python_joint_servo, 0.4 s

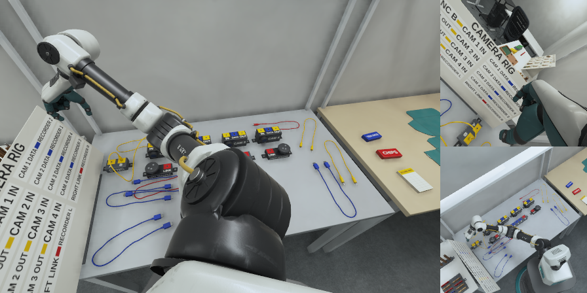R joints 45 43 84 57 -95 -35, 555 -458 1125, 11 -11 -99, 82 57 3, 43, tips 15 5 125, 15 82 126, 6 44 75, -10 40 66, -22 39 60. Torso joints 413. Base. Head -78 48. Camera 11 -83 1514, 13 -65 -75, -98 -20 1
arm.servo_j([0.792, 0.745, 1.474, 0.999, -1.652, -0.619])
arm.gripper.move(0.043)
arm.move_thumb(0.015, 0.005, 0.125)
arm.move_index(0.015, 0.082, 0.126)
arm.move_middle(0.006, 0.044, 0.075)
arm.move_ring(-0.010, 0.040, 0.066)
arm.move_little(-0.022, 0.039, 0.060)
torso.move(0.413)
base.move(0.000, 0.000, 0.000)
head.move(-1.370, 0.836)

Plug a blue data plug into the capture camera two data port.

arm.servo_j([0.530, 1.027, 1.581, 1.567, -1.504, -1.109])
arm.gripper.move(0.022)
arm.move_thumb(0.015, 0.021, 0.125)
arm.move_index(0.015, 0.069, 0.126)
arm.move_little(-0.021, 0.039, 0.060)
